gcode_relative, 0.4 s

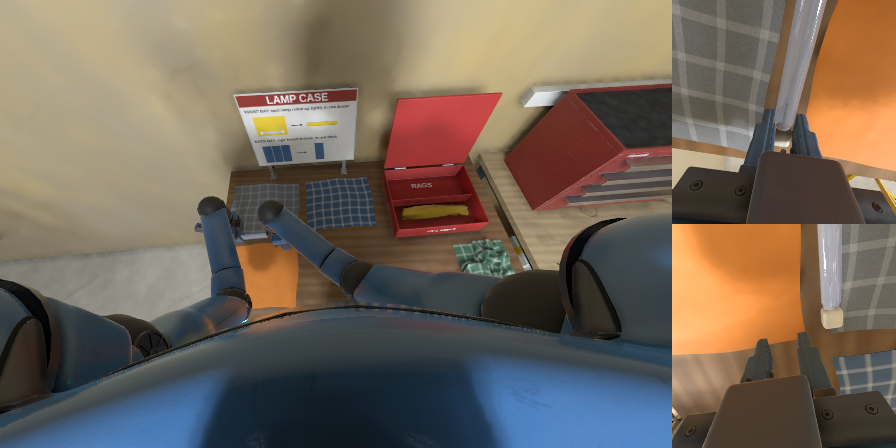R 435 147 71, -1 0 -100, 100 0 -1, 30. L 495 340 39, 2 0 -100, -100 1 -2, 21. Base. Head -6 63. Camera 93 -6 860, 45 -5 -89, -10 -99 0

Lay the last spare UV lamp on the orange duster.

T1 G91 G1 X3.2 Y14.8 Z-12.7
T2 G91 G1 X-2.2 Y5.6 Z-9.2 A0.1 B0.8 C-0.4 S14.4
